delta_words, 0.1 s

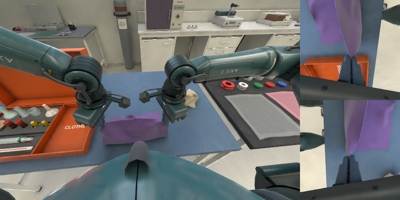R 60 338 217, -5 100 -3, -38 0 93, 3. L -178 322 199, -20 98 5, -23 0 -97, 2. Base. Head -5 46. Camera 456, 0 72 70, 100 0 0

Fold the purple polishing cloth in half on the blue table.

R left 2 down 8 away 17 tipaway 1 cw 2 tipright 1 open 1 L left 2 down 10 away 17 ccw 2 tipright 1 close 1 B500500500
